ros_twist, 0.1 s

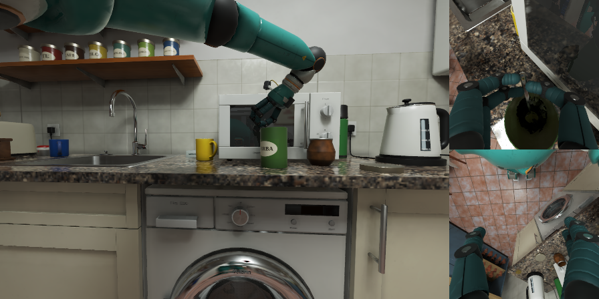R 304 16 390, 0 0 -100, 0 100 0, 126, tips 0 -75 146, 12 74 147, -12 74 147. L 614 427 139, -17 67 -73, 99 10 -14, 4, tips 0 11 129, 12 -13 130, -12 -7 130. Camera 157 69 82, 65 76 -5, 76 -65 0

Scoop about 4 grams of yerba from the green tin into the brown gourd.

right_twist: {linear: {x: 0.000, y: 0.000, z: 0.000}, angular: {x: 0.00, y: 0.00, z: 0.00}}
right_gripper: {position: 0.126}
right_thumb: {thumb_x: 0.000, thumb_y: 0.000, thumb_z: 0.000}
right_index: {index_x: 0.000, index_y: 0.000, index_z: 0.000}
right_middle: {middle_x: 0.000, middle_y: 0.000, middle_z: 0.000}
left_twist: {linear: {x: -0.016, y: 0.047, z: 0.008}, angular: {x: -0.60, y: -0.18, z: 0.04}}
left_gripper: {position: 0.001}
left_thumb: {thumb_x: 0.000, thumb_y: 0.000, thumb_z: 0.000}
left_index: {index_x: 0.000, index_y: 0.000, index_z: 0.000}
left_middle: {middle_x: 0.000, middle_y: 0.000, middle_z: 0.000}
